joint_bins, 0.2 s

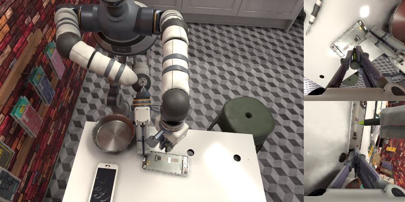R joints 138 -16 65 74 54 64 10, 579 156 23, 82 11 -55, 55 8 83, 0. L joints 155 1 -1 40 0 -85 137, 585 235 87, 0 0 -100, -67 -75 0, 10. Torso joints 308. Camera 891 196 745, -59 -3 -81, -8 100 2

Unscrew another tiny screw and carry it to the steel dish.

128 128 128 128 128 128 128 0 129 127 124 127 133 126 150 1 128
